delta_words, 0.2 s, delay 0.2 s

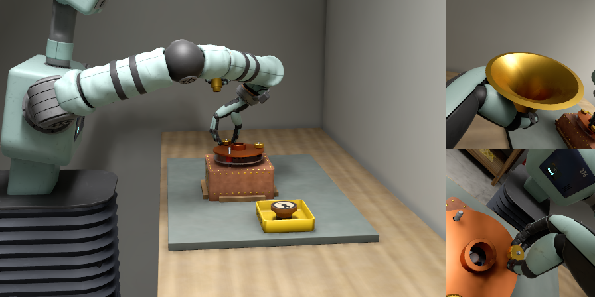R 6 385 1590, -1 100 -1, -100 -1 9, 18, tips 10 24 104, 20 54 105, 5 55 105. L -23 284 1969, 9 31 -95, -100 0 -9, 28, tips 13 -19 105, 20 -58 105, 5 -60 105. Base. Camera 1363, 0 25 97, 100 1 0

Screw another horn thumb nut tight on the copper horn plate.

R left 1 down 1 away 1 cw 5 tipright 1 close 15t505515496i499495499m500493497 L away 1 tipaway 0 close 15t502487497i498506499m500506499 B500500500
